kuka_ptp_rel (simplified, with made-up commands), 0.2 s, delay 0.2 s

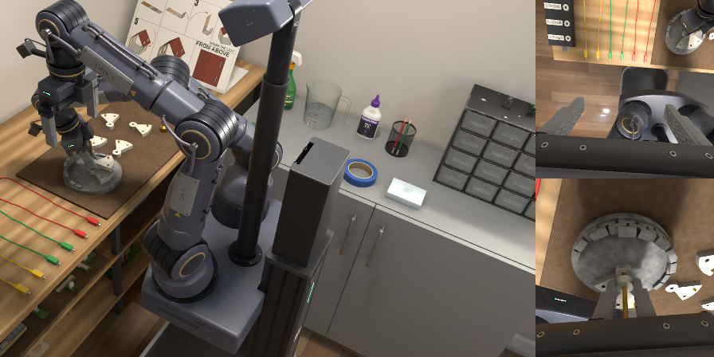R joints -52 62 -42 69 12 90 -18, 452 -1 924, -31 -23 -92, 60 -80 0, 22. L joints -111 22 -114 75 0 113 -5, 303 219 1246, 0 0 -100, 0 -100 0, 110. Torso joints 463. Base. Camera -359 936 1983, 24 -71 -66, -89 -43 14

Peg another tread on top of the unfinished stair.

R: PTP_REL {A1 0.17, A2 0.34, A3 0.18, A4 0.27, A5 0.07, A6 -0.63, A7 0.00}
R: GRIP(0.4)
